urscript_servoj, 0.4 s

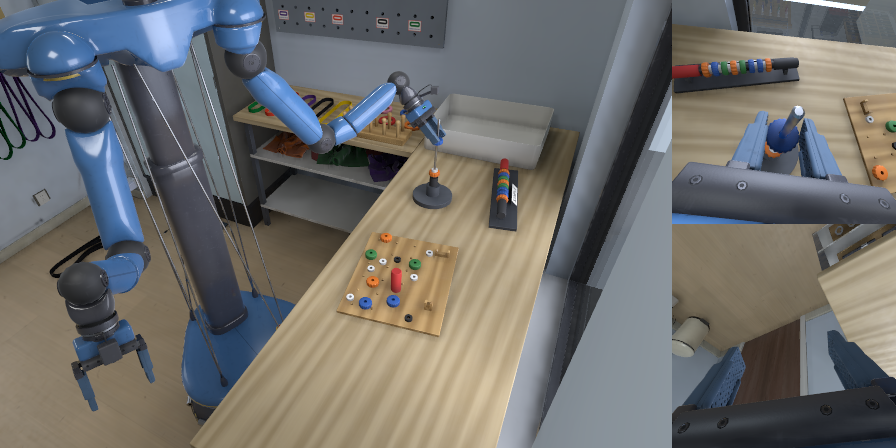R joints 23 20 110 0 -108 -23, 548 -417 241, 35 -15 -93, 3 99 -15, 94. L joints 77 27 92 39 -93 128, 346 733 254, 69 16 -71, 24 -97 0, 37. Torso joints 716. Base. Camera 1205 -366 1003, -62 47 -63, 64 77 -6
servoj([0.4075, 0.3492, 1.9231, 0.0024, -1.8850, -0.4051]) # right
rq_move(0) # right
servoj([1.3408, 0.4689, 1.5991, 0.6865, -1.6286, 2.2402]) # left
rq_move(155) # left
set_torso([0.716])
set_base([0.000, 0.000, 0.0000])

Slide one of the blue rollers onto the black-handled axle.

servoj([1.3407, 0.4033, 1.4430, 0.6867, -1.4525, 2.1046]) # left
rq_move(182) # left
set_base([0.000, 0.000, -0.0003])
